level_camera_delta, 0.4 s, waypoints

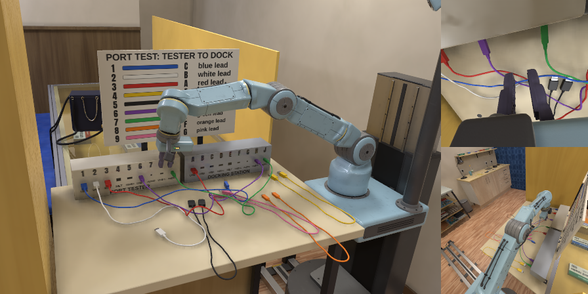R -152 488 1054, -19 97 15, 91 12 40, 17. Base. Camera 599, 2 38 93, 100 -5 0

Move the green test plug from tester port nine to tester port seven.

R520536546504500488500 B500500500
